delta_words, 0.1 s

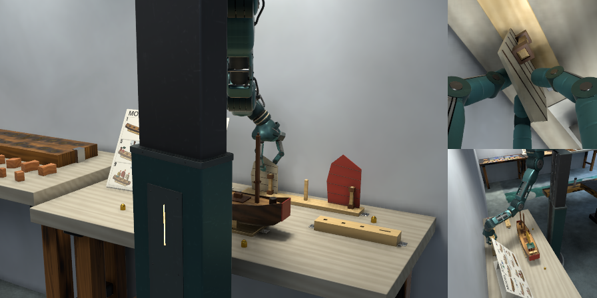R 147 528 1931, 2 100 0, -100 2 1, 22, tips 0 -19 153, 17 10 153, -17 10 153. Base. Camera 1377, 0 24 97, 100 0 0

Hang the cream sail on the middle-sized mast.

R down 6 tipaway 0 open 1t500499499i500500500m500500500 B500500500
